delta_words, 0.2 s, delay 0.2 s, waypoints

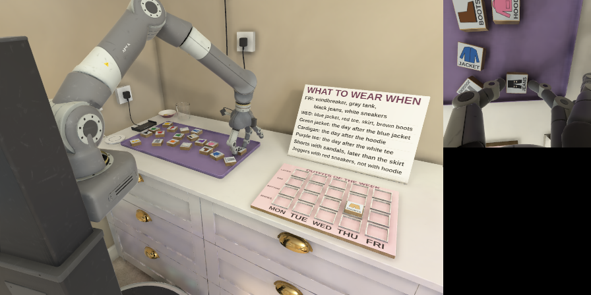R 58 502 997, -6 99 9, 62 -3 78, 46, tips 0 -36 176, 30 125 157, 0 34 178, -30 125 157. Base. Camera 533, -2 45 89, 100 4 0

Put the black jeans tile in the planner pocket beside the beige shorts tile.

R tipaway 0 close 20t500506500i500500500m500494500r500500500 B500500499
